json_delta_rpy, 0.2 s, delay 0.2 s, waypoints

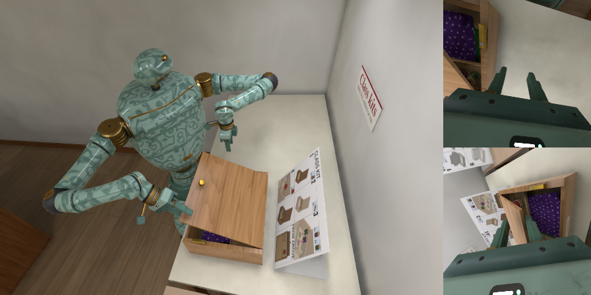R 508 -202 257, 56 43 -71, -56 -43 -71, 35. L 315 162 200, 0 0 -100, -62 79 0, 44. Base. Camera 952 -276 959, -61 37 -70, 63 76 -14

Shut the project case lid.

{"right": {"position": {"x": -24.7, "y": -19.5, "z": -102.0}, "rotation": {"roll": 2.5, "pitch": -1.8, "yaw": 0.4}, "grip": 0.33}, "left": {"position": {"x": 0.3, "y": 0.7, "z": 0.1}}, "base": {"forward": 0.1, "left": 0.5, "turn_left": 0.0}}
